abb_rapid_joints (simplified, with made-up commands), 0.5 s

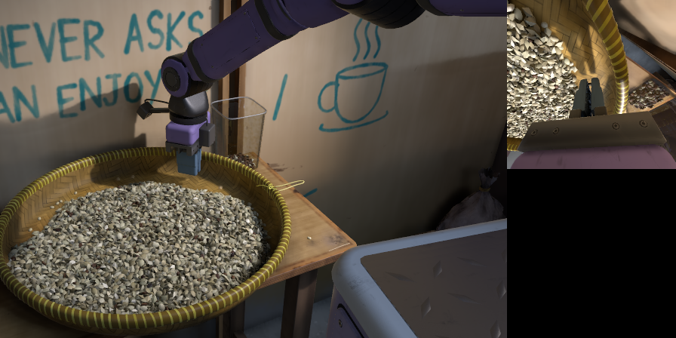R joints -16 95 23 35 -28 53 -22, 975 251 659, 0 1 -100, 82 -58 -1, 5. Camera 90 434 1178, 81 -29 -50, -31 -95 4
MoveAbsJ [-16.4,95.1,22.6,35.4,-28.2,52.7,-22.5], v10, fine, tool0;
g_MoveTo 4.6;

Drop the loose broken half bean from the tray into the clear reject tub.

MoveAbsJ [-13.1,81.9,21.9,50.3,-27.5,51.7,-20.6], v300, fine, tool0;
g_MoveTo 5.5;
